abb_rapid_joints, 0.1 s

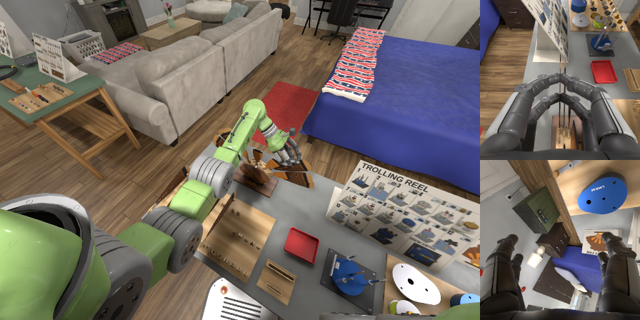R joints 80 -5 59 73 147 106 14, 180 -760 276, 11 -63 -77, 63 64 -44, 126, tips 18 -74 147, 18 74 147, -18 74 147, -18 -74 147. L joints -12 36 38 21 90 -121 40, 588 -106 224, -23 -71 -66, -95 32 -1, 0, tips 19 5 145, 18 -6 146, -18 -5 145, -18 6 145. Torso joints 819. Base. Head 12 52. Camera 107 13 803, 60 13 -79, 21 -98 0
T_ROB_R: MoveAbsJ [80.3,-4.9,59.3,73.0,146.9,105.8,13.6], vmax, fine, tool0;
T_ROB_R: g_MoveTo 126.1;
T_ROB_R: Set_thumb [18.4,-73.9,146.7];
T_ROB_R: Set_index [18.4,73.7,146.7];
T_ROB_R: Set_middle [-18.4,73.7,146.7];
T_ROB_R: Set_ring [-18.4,-73.7,146.7];
T_ROB_L: MoveAbsJ [-12.3,36.1,37.8,21.0,90.2,-120.6,40.3], vmax, fine, tool0;
T_ROB_L: g_MoveTo 0.0;
T_ROB_L: Set_thumb [18.7,4.9,145.1];
T_ROB_L: Set_index [18.4,-5.8,145.6];
T_ROB_L: Set_middle [-18.4,-5.2,145.1];
T_ROB_L: Set_ring [-18.4,5.7,145.2];
Set_torso [819.2];
Set_base [0.0,0.0,0.0];
Set_head [11.9,51.9];

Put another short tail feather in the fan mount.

T_ROB_R: Set_thumb [18.4,-73.8,146.7];
T_ROB_R: Set_index [18.4,73.6,146.7];
T_ROB_R: Set_middle [-18.4,73.6,146.7];
T_ROB_R: Set_ring [-18.4,-73.6,146.7];
T_ROB_L: MoveAbsJ [-11.7,36.5,36.6,20.8,90.0,-120.3,39.0], vmax, fine, tool0;
T_ROB_L: Set_thumb [18.6,-25.1,124.0];
T_ROB_L: Set_index [18.4,39.1,105.6];
T_ROB_L: Set_middle [-18.4,36.6,110.2];
T_ROB_L: Set_ring [-19.4,-34.4,114.2];
